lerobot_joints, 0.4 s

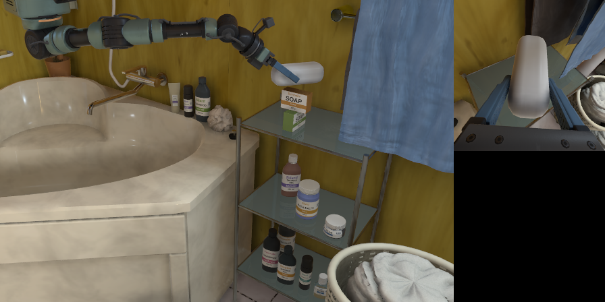R joints -16 103 -103 38 126 -41 158, 614 509 495, 31 74 -60, 92 -39 0, 63. Torso joints 433. Camera 1425 -413 884, -68 57 -47, 64 77 1
{"j1.pos": -15.9, "j2.pos": 102.7, "j3.pos": -103.3, "j4.pos": 38.2, "j5.pos": 125.5, "j6.pos": -41.1, "j7.pos": 158.2, "grip.pos": 79, "t1.pos": 432.8}

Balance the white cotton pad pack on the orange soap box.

{"j1.pos": -17.4, "j2.pos": 102.1, "j3.pos": -103.7, "j4.pos": 36.7, "j5.pos": 124.9, "j6.pos": -40.7, "j7.pos": 158.9, "grip.pos": 77, "t1.pos": 432.9}
